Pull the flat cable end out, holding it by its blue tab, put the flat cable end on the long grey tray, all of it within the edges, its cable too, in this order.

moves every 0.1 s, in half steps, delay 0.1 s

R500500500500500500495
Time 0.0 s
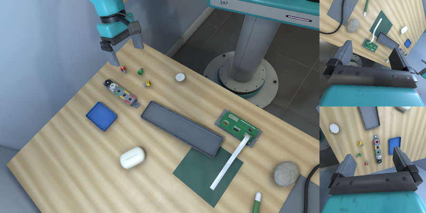C564 R456613350506592462440473425094 L572595281455583467411461523094

R505500493499502498500
R513502484496504498491
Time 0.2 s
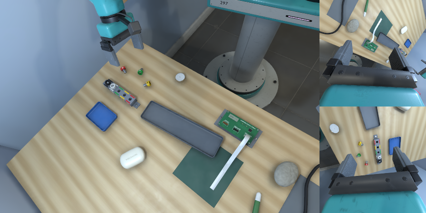C564 R456613350506592462439473425089 L572595281455583467411461523094

R525506467493508495500
R539510450488512492494
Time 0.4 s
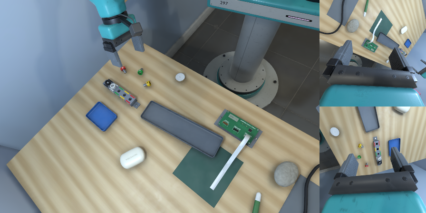C564 R458613347506591460438472427084 L572595281455583467411461523094

R554512433484516487500
R565512421480520485495
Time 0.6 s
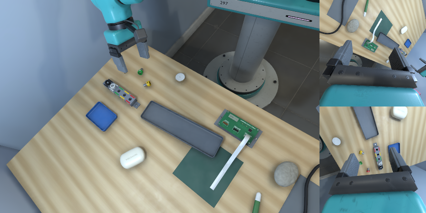C564 R463614341507589455433471432078 L572595281455583467411461523094

R572512418479522484500
R578512418480526482494
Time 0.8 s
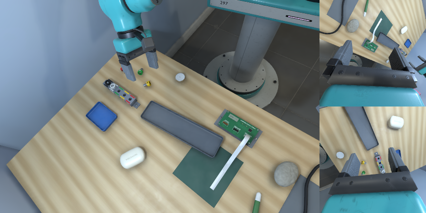C564 R470616332509585448426470440072 L572595281455583467411461523094

R577514424483526483500
R580516424483528483495
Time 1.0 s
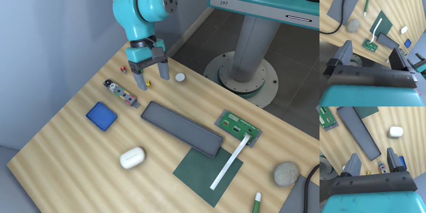C564 R476617325509582443420471447066 L572595281455583467411461523094

R580514430483530483500
R581514434483530483494
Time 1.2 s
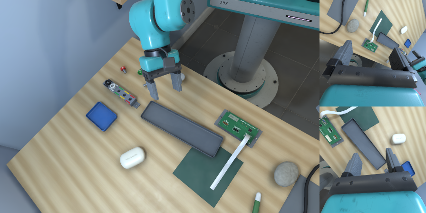C564 R487619315507576436412475460061 L572595281455583467411461523094

R580516440486530483500
R581518447487530485495
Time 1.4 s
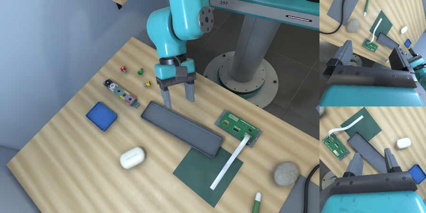C564 R496621308504572431406479472055 L572595281455583467411461523094

R580518455489532486500
R581520460490534485494
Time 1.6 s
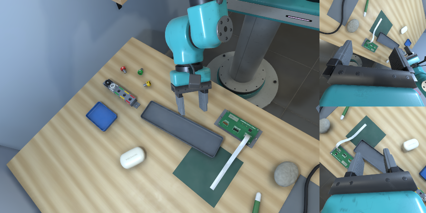C564 R502622304501569428404482481050 L572595281455583467411461523094

R579524467491534486500
R579528474493534488495
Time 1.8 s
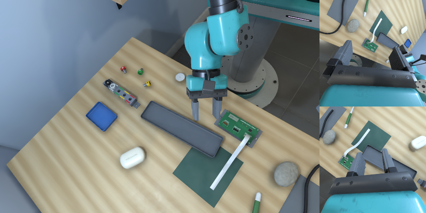C564 R513625299494566425401489497044 L572595281455583467411461523094

R577528484494534489500
R576530492492534491495
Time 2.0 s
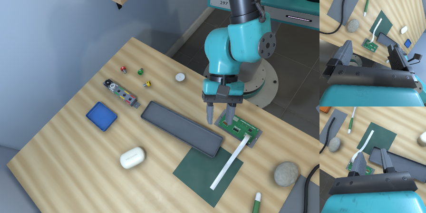C564 R522628296487565425401493510039 L572595281455583467411461523094

R577532499494536492500
R576532508495536494500
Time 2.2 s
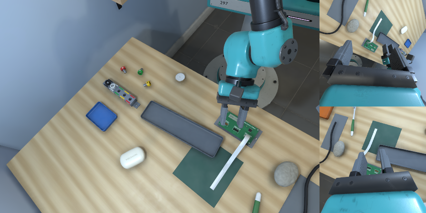C564 R530632296480563425403497524034 L572595281455583467411461523094

R574532517496536495500
R574534525497538497500
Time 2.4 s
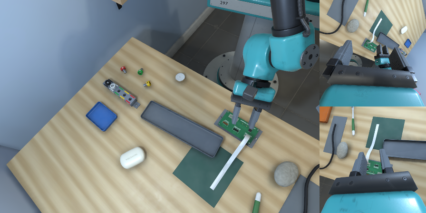C564 R538635297471563428407499537034 L572595281455583467411461523094

R568532530500536500500
R559528532498530501500
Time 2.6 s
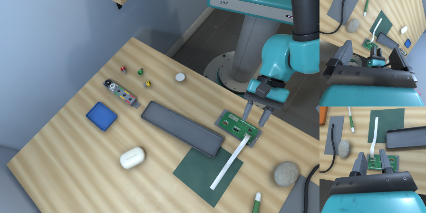C564 R546639300461563432413501550034 L572595281455583467411461523094

R544522529498524501500
R529516520500516503500
